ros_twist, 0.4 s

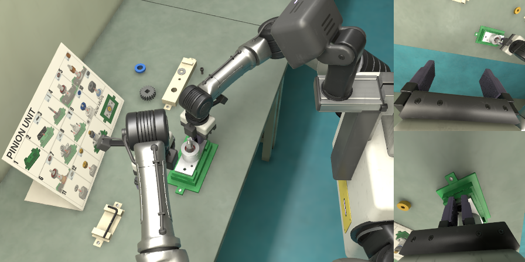R 437 -297 69, 0 0 -100, -83 55 0, 12. L 492 6 399, 4 -8 -100, -29 -96 6, 94. Base. Camera 320 497 1285, 9 -55 -83, -100 -6 -6

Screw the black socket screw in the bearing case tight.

right_twist: {linear: {x: -0.012, y: 0.021, z: 0.000}, angular: {x: 0.00, y: -0.01, z: -1.68}}
right_gripper: {position: 0.027}
left_twist: {linear: {x: 0.000, y: 0.000, z: 0.000}, angular: {x: 0.00, y: 0.00, z: 0.00}}
left_gripper: {position: 0.094}
cmd_vel: {linear: {x: 0.000, y: 0.000}, angular: {z: 0.000}}
